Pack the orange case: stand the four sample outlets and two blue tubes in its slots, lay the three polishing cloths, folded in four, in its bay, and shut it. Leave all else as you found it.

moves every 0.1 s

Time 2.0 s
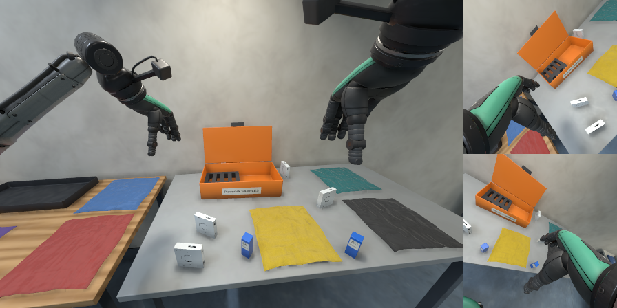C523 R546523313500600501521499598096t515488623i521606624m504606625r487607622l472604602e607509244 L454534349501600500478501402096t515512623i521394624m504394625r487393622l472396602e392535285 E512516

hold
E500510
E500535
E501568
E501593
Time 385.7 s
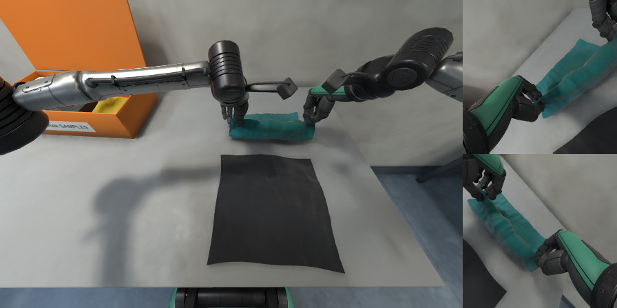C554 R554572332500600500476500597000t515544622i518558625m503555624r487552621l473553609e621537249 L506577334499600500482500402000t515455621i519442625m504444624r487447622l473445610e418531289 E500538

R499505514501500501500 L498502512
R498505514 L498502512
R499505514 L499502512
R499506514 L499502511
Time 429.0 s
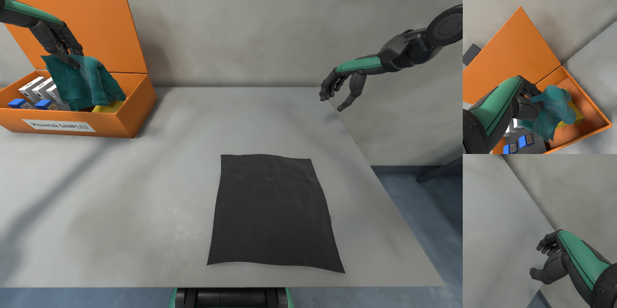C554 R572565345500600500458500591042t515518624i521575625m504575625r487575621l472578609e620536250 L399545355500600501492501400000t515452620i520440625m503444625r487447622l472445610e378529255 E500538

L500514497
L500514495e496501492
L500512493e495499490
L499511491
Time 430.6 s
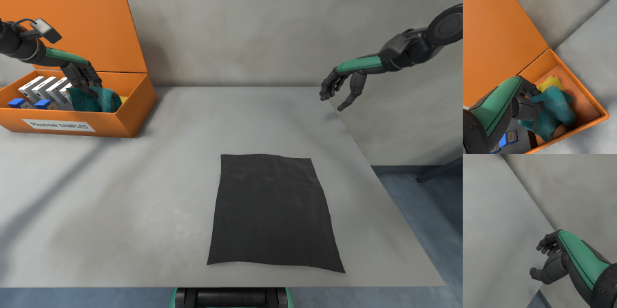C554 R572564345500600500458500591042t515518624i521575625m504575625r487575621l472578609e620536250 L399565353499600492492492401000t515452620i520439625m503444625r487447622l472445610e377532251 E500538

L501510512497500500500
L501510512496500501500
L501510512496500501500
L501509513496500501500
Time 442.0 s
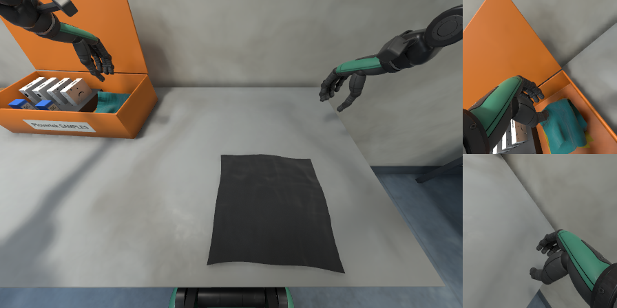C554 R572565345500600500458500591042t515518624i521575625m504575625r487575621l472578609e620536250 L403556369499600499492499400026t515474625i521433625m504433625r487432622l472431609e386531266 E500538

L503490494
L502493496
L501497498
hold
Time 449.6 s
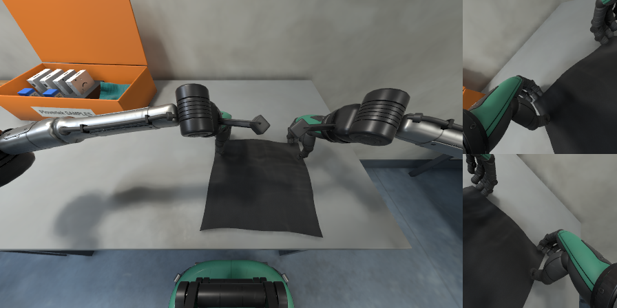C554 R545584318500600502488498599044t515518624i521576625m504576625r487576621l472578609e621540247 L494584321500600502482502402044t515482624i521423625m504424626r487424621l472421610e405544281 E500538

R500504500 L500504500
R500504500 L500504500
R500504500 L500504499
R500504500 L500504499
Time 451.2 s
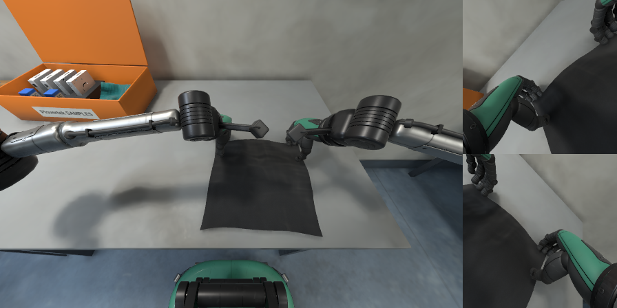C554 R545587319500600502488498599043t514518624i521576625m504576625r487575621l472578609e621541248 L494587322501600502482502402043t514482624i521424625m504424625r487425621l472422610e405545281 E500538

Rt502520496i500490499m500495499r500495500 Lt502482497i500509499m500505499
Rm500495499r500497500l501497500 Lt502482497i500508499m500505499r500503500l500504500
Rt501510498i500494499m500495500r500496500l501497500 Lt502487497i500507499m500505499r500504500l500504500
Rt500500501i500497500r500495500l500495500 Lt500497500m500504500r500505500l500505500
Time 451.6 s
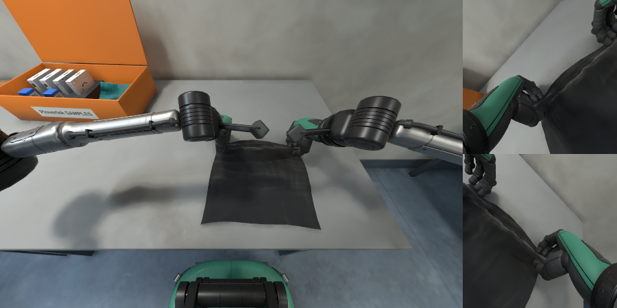C554 R545587318500600502488498599018t516536621i521567624m504571624r487570621l472572609e621541247 L494587322501600502482502402020t516466622i521432624m504429624r487430621l472428610e405545281 E500538

R501503499t499496502r500495500l500495500 L499504499t499503501i500502500r500505500l500505500
R501504499t499495502i500500501m500499501r500496500l500496500 Lt499515503i500493501m500497501r500495500l500495500
Rt500495501m500499501r500497500l500497500 Lt499515503i500490502m500493502r500492500l500492500
R500500500500500500500 L500500501500500500500t499514503i500489502m500492502
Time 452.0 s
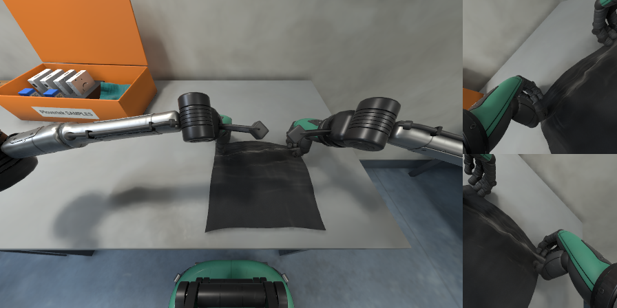C554 R545587319500600503488497599018t516533623i521566624m504568625r487564621l472566609e621541247 L494587322501600503482503402024t516470623i521431624m504430625r487429622l472427610e405546281 E500538

Rt500497501m500499500r500498500l500498500 Lt499514502i500490501
Lt499512501i500496500m500499499
Lt499509500i500502499m500502499
Ri500499500m500499500 Li500504500
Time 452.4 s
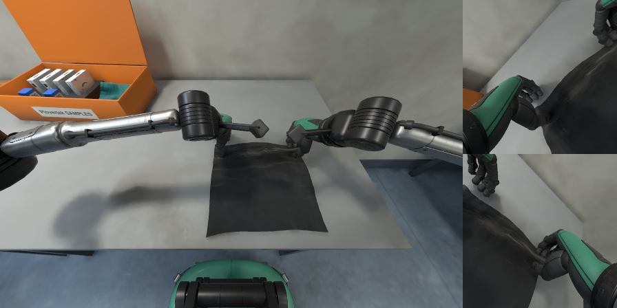C554 R545587318500600503488497599020t516531623i521566625m504567625r487562621l472564609e621541247 L494587322501600503482503402042t515482624i521424625m504426625r487426622l472424610e405545281 E500538

hold
Rt499498500i500500501 L500502499
Rl500499500 Lt500502501
Rr500499500 Lt500501501
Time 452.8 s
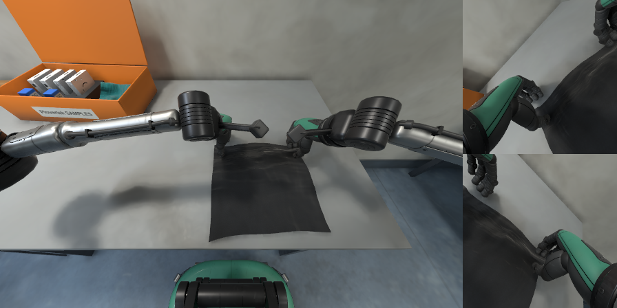C554 R545587318500600503488497599021t515530623i521565625m504566625r487562621l472564609e621541247 L494587322501600503482503402042t515483624i521427626m504427625r487426622l472424610e405545281 E500538

R500503500t500499501i500501500 L500503499t500500501
L500504500
R501504500 L500505500t500499500
hold
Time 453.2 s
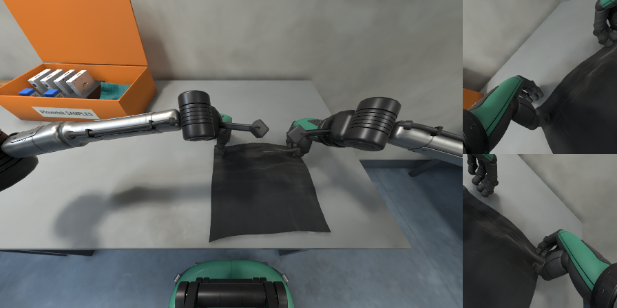C553 R545587319500600503488497599021t515530624i521566625m504566625r487561621l472563609e621541247 L494587322501600503482503402041t514482625i521427626m504427625r487426622l472424610e405545281 E500538

Rl500499500 Lt500499500
Lt500496500i500502500m500501500r500501500l500501500
R500504501t500496501i500502500m500501501r500503500l500503500 Lt501491499i500505499m500502500r500506500l500506500
Rt500494501i500504500m500504501r500508500l500508500 L499504500t502480496i500510498m500505499
Rt500492500i500506500m500505500r500510500l500510500 Lt503471492i500514497m500507498r500505500l500505500
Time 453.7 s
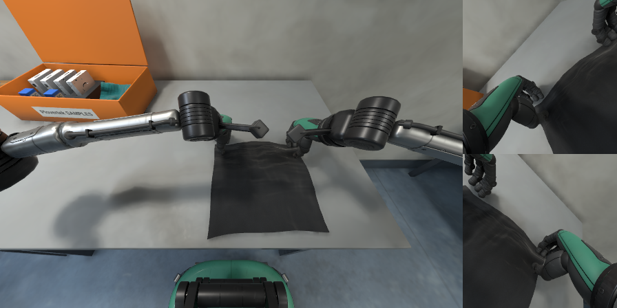C554 R544587319500600503488497599024t515529624i521568625m504568625r487566621l472568609e621541247 L494587322501600502482502402022t515469623i521434624m504430624r487432622l472430610e405546281 E500538

Rt500491500m500505500r500508500l500508500 L500503501t500504501i500496501m500499501r500497500l500497500
Rt500491501m500504500 L501502501t499515503i500491502
Rt500492501 L500502500i500487502
Rt500493501i500502500m500502500 Lt499512502i500492501m500498500
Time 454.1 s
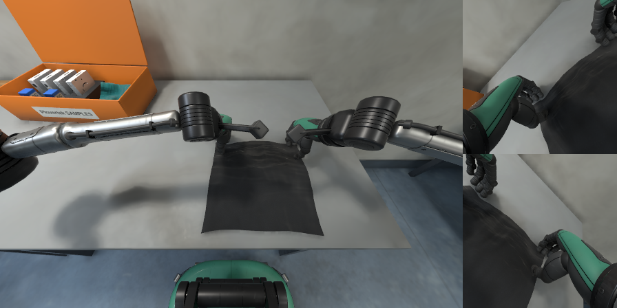C554 R544587319500600503488497599033t515524624i521572625m504573625r487572621l472574609e621541248 L494587322501600503482503402030t515473623i521427625m504429626r487428622l472426610e405546281 E500538

Rt500497501i500501500r500498500l500498500 L500505499i500499500m500501500r500501500l500501500
Rt501507500i500496500m500498500r500495500l500495500 L500505499i500503500
R501505499t502518496i499490498m500495499 Lt500508502i500504500
R501505500t503529490i499484496m500492498 Lt500509502
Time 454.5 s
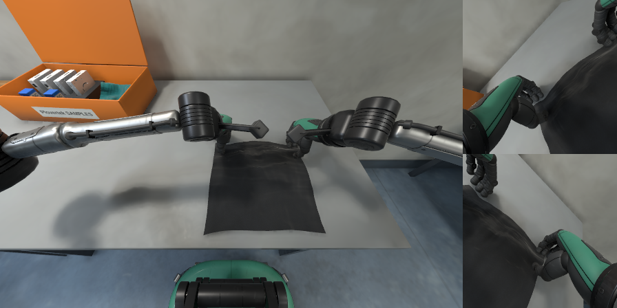C554 R545587319500600503488497599018t516535622i521565624m504569624r487568621l472570609e621541248 L494587322501600503482503402030t515474624i521429626m504430626r487429622l472427610e405546281 E500538

R500504501t503525491i500486496m500492498r500497500l500497500 Lt500504502i500503500m500502500r500502500l500501500
R500502500t501510497i500494499r500496500l500496500 L499504499t501497500i500504499m500503499r500506500l500506500
R500502500t499498502i500498500m500499501r500496500l500496500 Lt501489497i500507498m500505498r500507500l500507500
R500504500t499494503i500499501r500496500l500496500 Lt500502500i501500500m499500500r500499500l500500499
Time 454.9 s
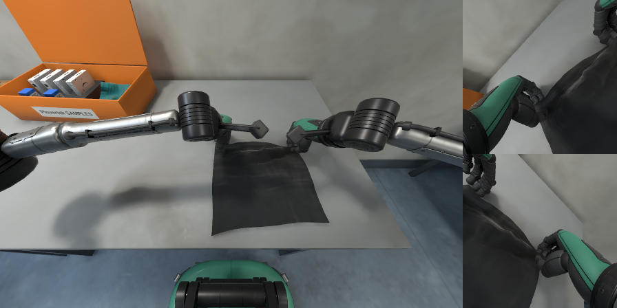C554 R545587319500600503488497599001t517546619i521560623m504563623r487564621l472565609e621541247 L494587322501600502482502402020t515469623i521435624m504434624r487435622l472433610e405546281 E500538

Rt499492504i500500501r500496500l500497500 Lt500505501i500498501m500498501
Rt499492503i500502501m500501501l500497500 Lt500509502
Rt499494502i500503501 L500504500t500506501m500499500r500501500l500501500
Rt499493502i500504501m500502501r500502500l500501500 L500505500t500497500i500504499m500502500r500507500l500506500
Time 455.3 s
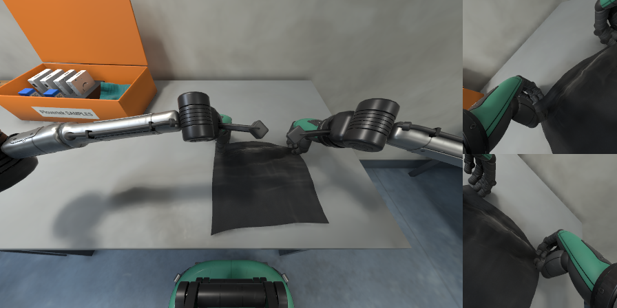C554 R545587319500600504488496599007t516540622i520560623m504563624r487560621l472562609e621541247 L494587322501600503482503402025t515472623i521432626m504432625r487432622l472430609e405546281 E500538

Rt499489503i500506502m500503502r500505500l500506500 Lt501491498i500507498m500504499
Rt499487503i501507502m500504502r500507500l501507500 Lt501487497i500508498m500504499
Rt499487503i501507502l501506500 L500504501t501490498m500503499
Rt500487502i501506501m500504501 Lt500498500i500501500r500501500l501502500
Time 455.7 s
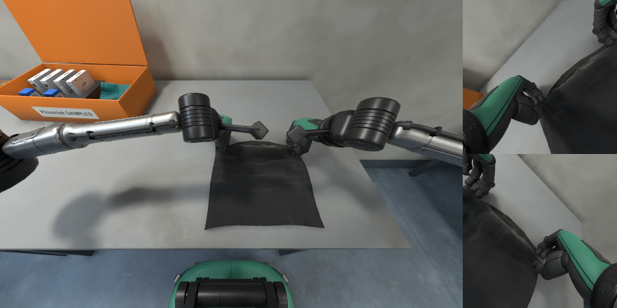C554 R545587319500600504488496599018t515533623i521565625m504566625r487567621l473569609e621541247 L494588322501600503482503402007t516460621i521439624m504437624r487438622l472435609e405546281 E500538

Rt500487502i500505501l500501500 L500503500t500504502m500500501r500502500
R501505499t500487502 L500504499t499505502i500499501l500503500
Ri500503501 Lt499506502i500498501r500502500
R501504499t500490501m500501500 L500505500
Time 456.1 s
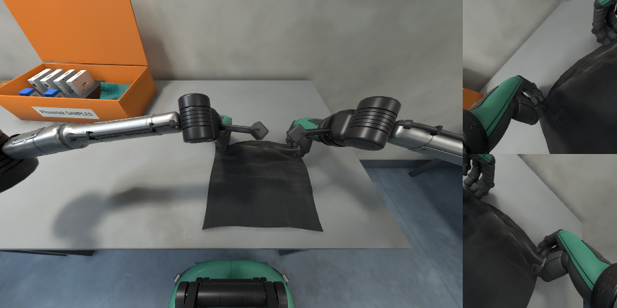C554 R545587319500600503488497599027t515526624i521569626m504568626r487568621l473570609e621541247 L494587322501600503482504402009t516462622i521439624m504437624r487440622l472438609e405546281 E500538

Rt500495501i500499500r500498500l500498500 Lt499506502i500498501m500500501
Rt501510498i500493498m500497499r500494500l500494500 Lt499507502i500497501m500499501r500499500l500498501
R500505500t502524494i500486496m500493498 Lt499509502i500496501m500498501r500495500l500495501
Rt504534488i499482494m500490497 L500504499t499509502i500495501m500497501r500493500l500494500
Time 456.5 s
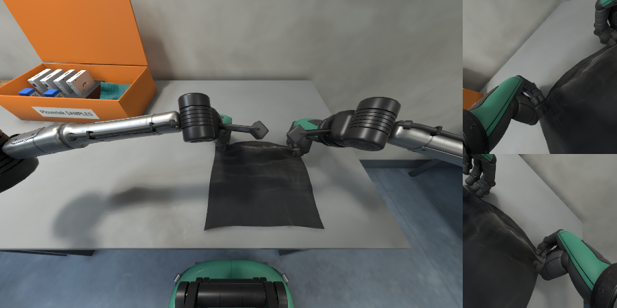C554 R545587319500600503488497599007t516540621i521559623m504563624r487562621l473565609e621541247 L494587322501600503482504402012t515464622i521438625m504437624r487437622l472435610e405546281 E500538

R500503501t503527488i499486495m500492497l500498500 Li500497501m500498501r500496500l500497500
R500502500t502515493i500491497m500495499r500497500l500497500 Lt500508502
R501503500t501509497i500493499m500498500 Lt500509503
R500504500t500503500i500495500m500499501r500497500l500497500 L499505500t500509503m500499501
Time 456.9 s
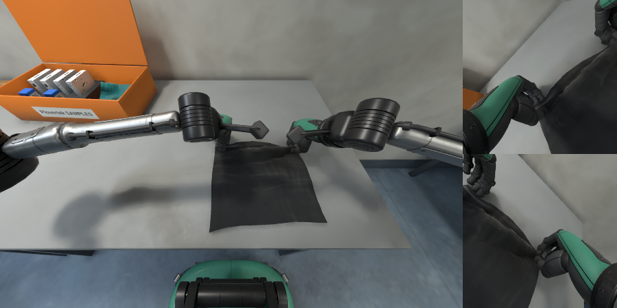C554 R545587319500600503488497599000t517544620i521558623m504560623r487559621l473562609e621541247 L495587322501600503482503402016t515467623i521436625m504435625r487435622l472433610e405546281 E500538

R500504500t500500501i500497500r500497500l500497500 Lt500510503
Rt499498501i500498500r500497500l500497500 Lt500511502
Rt499497501i500499500 L500505499t500505501m500501500r500503500l500502500
Rt499495502i500501501m500501501r500501500l500501500 Lt499506501i500502500m500502500r500502500l500501500
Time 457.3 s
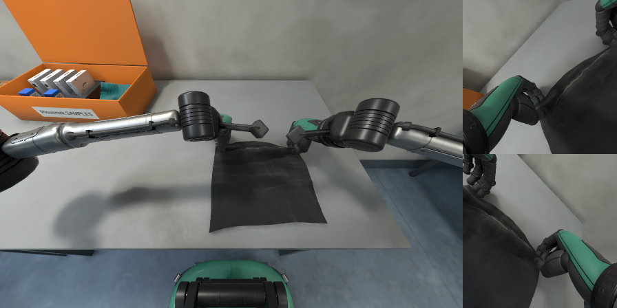C554 R545587319500600504488496599002t516541621i521556624m504559624r487556621l472558609e621541247 L494587322501600503482503402017t515467624i521435625m504435626r487436622l472434610e405546281 E500538

Rt499493502i500504501r500504500l500504500 Lt499502501i500503500m500503500r500503500l500502500
Rt499492503i500505502m500502502r500505500l500505500 Lt500495499i500504499m500502499r500505500l500505500
Rt499491503i500506502r500504500l500504500 L499504499t502483494i500509497m500505498
Rt499491503m500503502 L499504500t503475490i500513495m500507497r500504500l500505500
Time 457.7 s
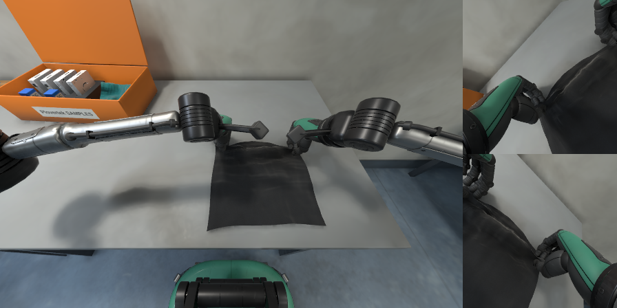C554 R545587319500600504488496599008t515537623i521559625m504560625r487561621l472564609e621541247 L494587322501600503482503402001t516457621i521442624m504440624r487441622l472439610e405546281 E500538

Rt500496502i500502501m500501501r500498500l500498500 Lt503478491i500512496m500507498
R501505499t500495502i501501501r500499500l500499500 L500503500t502483491i499511496
R501505499t500494501 L500504500t502485493r500502500l500502500
Rt500493501 Lt501490496i499509497m500501500r500502500
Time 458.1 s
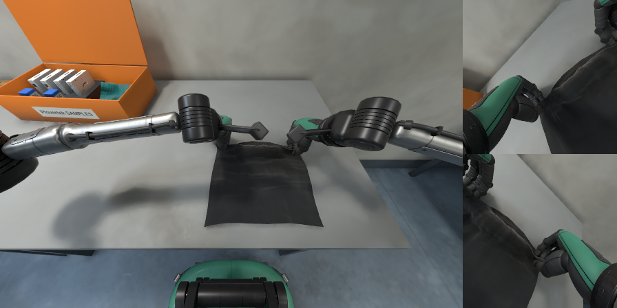C554 R545587319500600504488496599010t515535624i521560626m504561626r487561621l472563609e621541247 L494587322501600503482503402000t516453620i521442624m504444623r487443622l472442610e404546281 E500538

R500505500t500493501 L500505501t500496499i500506499m500500501r500502500
Ri500501500 Lt500500501i500504500m500499501r500502500l501501500
Rt500497501i500499500m500499500r500498500l500498500 Lt500501501l500502500
Rt501507498i499494498m500497499r500493500l500493500 L500505500t500501501r500502500
R500504499t502516495i499490497m500495498 L500504500t500502501i500501500
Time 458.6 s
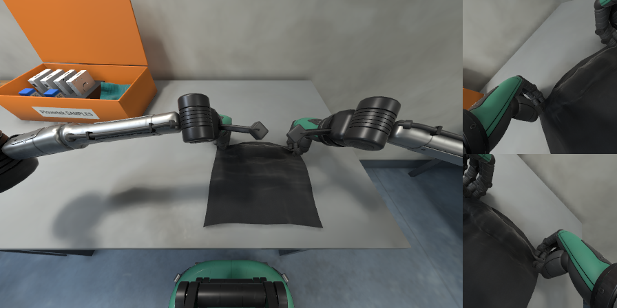C554 R545587319500600503488497599010t515534624i521558625m504559625r487558622l472560610e621541248 L494587322502600504482504402000t515456622i521444624m504444624r487446622l472444610e404546281 E500538

Rt503522491i499488495m500494497 Lt500503501m500499501
R501503500t502521491i500489496m500494498 Lt500501501m500500501
R501504500t503524488i500486494m500494497 Lt501495499i500503499m500501500
Rt503524488m501494497l500499500 Lt501493498i500504499m500502500l501501500
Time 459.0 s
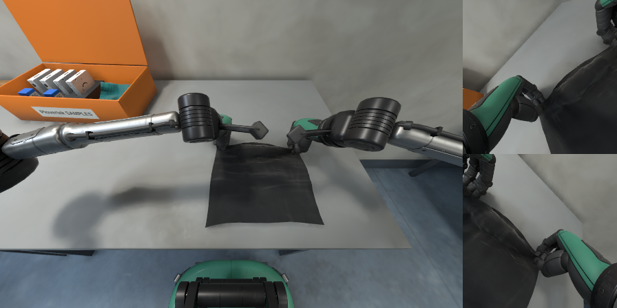C554 R545587319500600503488497599000t516541622i522555624m504556624r487554621l472556609e621541247 L494587322501600503482504402000t515457623i521444624m504444624r487447622l472444610e404546281 E500538

Rt502523489r500498500l500498500 L500505500t501494498r500501500
Rt502523489m501494498 Lt501493498i500505499
Rt502525487i497484493m500493497 Lt502489496i499507498m500503499l500501500
Rt503526487m500492497 Lt502484493i499510496m500504498r500501500
R500505500i498483493 Lt504474486i499516493m500507497l500502500
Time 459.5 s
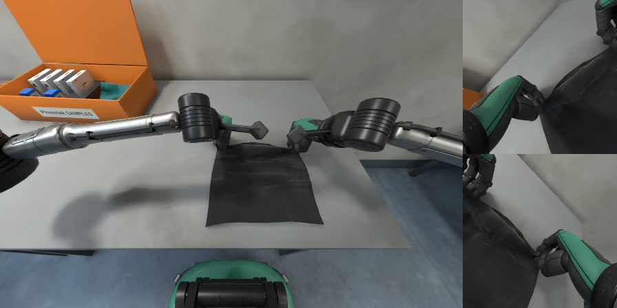C554 R545587319500600504488496599000t515542622i520555624m504556624r487552621l472554609e621541247 L495587322502600504482504402000t515457623i521444625m504446624r487448622l473446610e405546281 E500538

Lt504472485i499517493m501507497r500501500
Rt504527487m500492497r500499500l500499500 L499504500
Ri496483493m500492497
Rl500499500 L499505500t505472485i500518492m500507497r500501500
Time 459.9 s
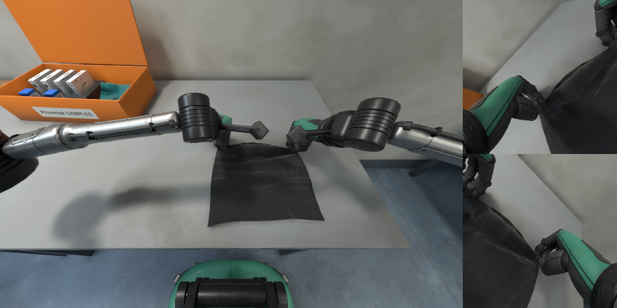C554 R545587319500600504488496599000t515546621i524555625m504554624r487551621l472553609e621541247 L495587322502600503481504402000t515455622i519444625m505447624r487449622l473447610e404546281 E500538

R500504500t504524487i496482493m501492497r500499500l500499500
Ri499481492r500498500l500498500
Rt506525487i501480492 L498505501t505473485
Rm501492496
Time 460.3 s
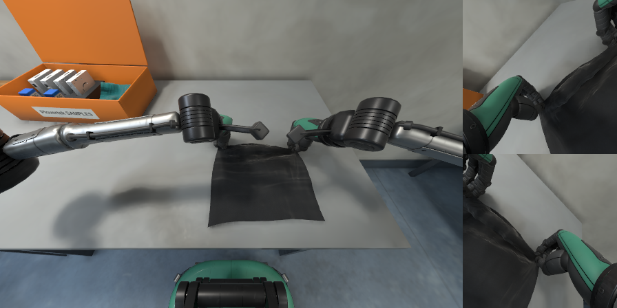C554 R545587319500600504488496599000t514545622i521555625m504554625r487549621l472551610e621541247 L495587322502600503481504402000t514455622i516444625m503448624r487449622l473447610e404546281 E500538

R500505500t505526486m501491496
Ri500479491r500499500l501499500
hold
hold
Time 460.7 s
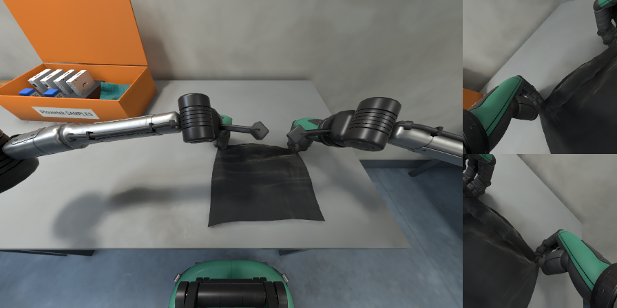C554 R545587319500600504488496599000t515545622i523554626m504554625r487548621l473550610e621541247 L495587322502600503481504402000t514455622i517444625m503448624r487449622l473447610e404546281 E500538

Rt505527485m501491495
Rr500499500
hold
hold
hold
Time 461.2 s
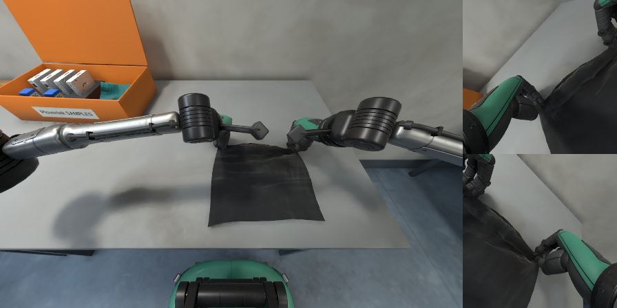C554 R545587319500600504488496599000t515545622i524554626m504554625r487547621l473550609e621541247 L495587322502600503481504402000t514455622i517444625m504448624r487449622l473447610e404546281 E500538

hold
R499502501 L499502502
R499499502 L499498502
R499493503498499500500 L498492504498500501500
R499487504m500490495 L499485505
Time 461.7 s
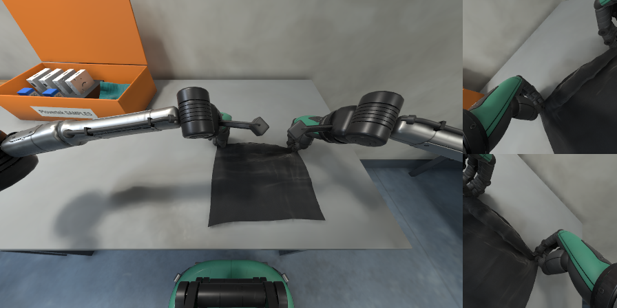C554 R544585319500600502487498599000t515545622i524554626m504554625r487547621l473550609e621541247 L494585322501600502482502402000t514455622i517444625m503448624r487449622l473447610e405545281 E500538

R498480506499499500500 L500479506499499501500
R498477508499499499500 L499477506499499501500i503519492
R498477509498498499500l500499500 L499476508
R497478510 L498477509498500501500l500501500
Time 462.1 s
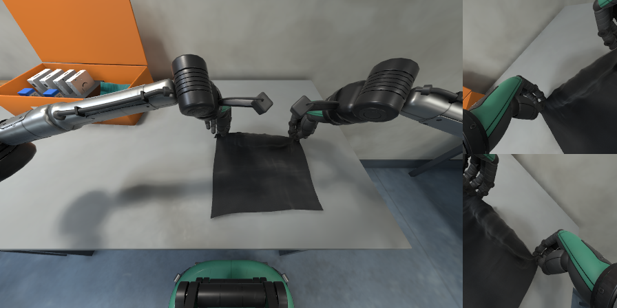C554 R544577322501600500486500599000t515546622i524554626m503553625r487547621l473550610e619540251 L494577325500600501482501402000t517452621i524444625m504448624r487449622l473447610e406542283 E500538

R497479511499499500500 L498478510r500501500
R497479513499499500500 L497478512t502476486e502487503
R497480514 L497479513
R496481515500499500500 L496479514
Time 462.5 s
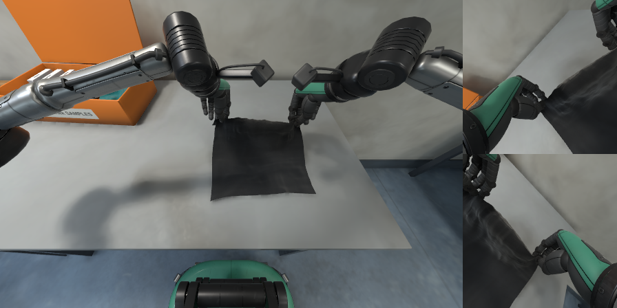C554 R542568328501600499484501599000t515546622i524554626m503553625r487547621l473549609e617539257 L493567330499600499482499402000t518452621i525444626m504449624r487450622l473448610e407537284 E500538

R496482516 L496481515
R495482517500499500500 L496481516
R496482517500499500500 L496481516
R496483518e491493513 L496481516
